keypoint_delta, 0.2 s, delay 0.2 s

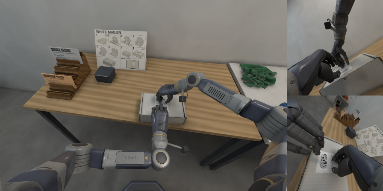R 114 567 446, -4 100 2, -91 -4 40, 18, tips 6 29 124, 21 62 125, 4 63 125, -12 63 121, -28 65 109. L 96 542 354, 8 59 80, -5 81 -59, 21, tips 15 -29 124, 21 -65 125, 4 -65 125, -13 -65 122, -27 -68 109. Base. Head 0 49. Camera 1439, 0 75 66, 100 0 0

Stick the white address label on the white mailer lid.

R494504453494499505501499498t509501500i500499499m500499499r500501500l500500500 L466427507488555413490572447t500504500i500496500m500496500r500496500l500497500 B500500500
